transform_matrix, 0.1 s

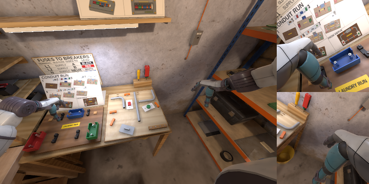R 500 -480 1064, 0 0 -100, 100 0 0, 119, tips 21 -14 152, 30 130 154, 6 130 155. L 584 491 953, 0 0 -100, -100 -7 0, 67, tips 21 2 154, 21 -116 155, 8 -55 93. Base. Head -8 45. Camera 140 -10 1526, 70 -10 -71, -14 -99 0
right matrix: 0.000 1.000 0.000 0.500 1.000 0.000 -0.001 -0.480 -0.001 0.000 -1.000 1.064; gripper: 0.119; thumb: 0.021 -0.014 0.152; index: 0.030 0.130 0.154; middle: 0.006 0.130 0.155
left matrix: 0.068 -0.998 -0.003 0.584 -0.998 -0.068 0.002 0.491 -0.003 0.003 -1.000 0.953; gripper: 0.067; thumb: 0.021 0.002 0.154; index: 0.021 -0.116 0.155; middle: 0.008 -0.055 0.093
base: 0.000 0.000 0.000
head: -0.136 0.784

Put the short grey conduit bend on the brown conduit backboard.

right matrix: 0.000 1.000 0.000 0.500 1.000 0.000 0.000 -0.481 0.000 0.000 -1.000 1.064
left matrix: 0.059 -0.998 -0.003 0.579 -0.998 -0.059 0.002 0.436 -0.003 0.003 -1.000 0.953; gripper: 0.054; thumb: 0.021 -0.008 0.154; index: 0.021 -0.106 0.155; middle: 0.008 -0.055 0.092
